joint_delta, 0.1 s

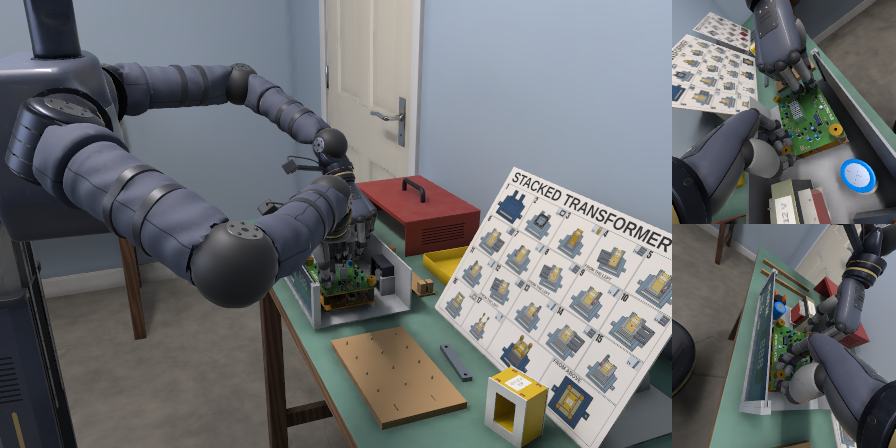R joints 65 50 -81 112 81 -51 -17, 458 -103 893, 0 -1 -100, 28 96 -1, 8, tips 13 35 123, 24 58 125, 6 58 124, -10 41 58, -21 40 53. L joints 87 29 -107 90 101 -37 -22, 532 15 892, -1 1 -100, -24 97 1, 9, tips 17 -35 124, 23 -59 125, 6 -59 124, -10 -40 59, -21 -40 53. Torso joints 707. Base. Camera 244 -1077 1397, 22 90 -37, 97 -24 -2

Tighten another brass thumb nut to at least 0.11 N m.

R422501575556325466732492t504518493i499493498m500493497r500500500l500501498 L415484630426558359265491t500482493i499507497m500507497r500499498l500499499 T501
